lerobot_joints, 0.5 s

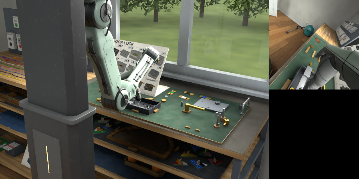R joints -2 14 103 39 -111 -71, 512 137 79, -2 -2 -100, 1 100 -2, 81, tips 19 -12 147, 19 124 149, 8 52 90, -13 48 80. Torso joints 710. Base. Camera -800 -758 735, 78 51 -37, 55 -83 1
{"j1.pos": -2.4, "j2.pos": 13.9, "j3.pos": 103.4, "j4.pos": 38.7, "j5.pos": -111.0, "j6.pos": -70.5, "grip.pos": 71, "thumb_x.pos": 19.0, "thumb_y.pos": -12.5, "thumb_z.pos": 147.4, "index_x.pos": 19.4, "index_y.pos": 123.8, "index_z.pos": 148.8, "middle_x.pos": 7.7, "middle_y.pos": 52.3, "middle_z.pos": 89.9, "ring_x.pos": -13.1, "ring_y.pos": 48.1, "ring_z.pos": 79.6, "t1.pos": 709.9, "forward.pos": 0.0, "left.pos": 0.0, "turn_left.pos": 0.0}

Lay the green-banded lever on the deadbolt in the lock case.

{"j1.pos": -0.6, "j2.pos": 7.4, "j3.pos": 116.3, "j4.pos": 38.6, "j5.pos": -112.2, "j6.pos": -60.9, "grip.pos": 54, "thumb_x.pos": 19.0, "thumb_y.pos": 3.4, "thumb_z.pos": 149.3, "index_x.pos": 19.5, "index_y.pos": 112.3, "index_z.pos": 150.1, "middle_x.pos": 7.7, "middle_y.pos": 52.3, "middle_z.pos": 89.7, "ring_x.pos": -13.1, "ring_y.pos": 48.1, "ring_z.pos": 79.8, "t1.pos": 709.9, "forward.pos": 0.0, "left.pos": 0.0, "turn_left.pos": 0.0}
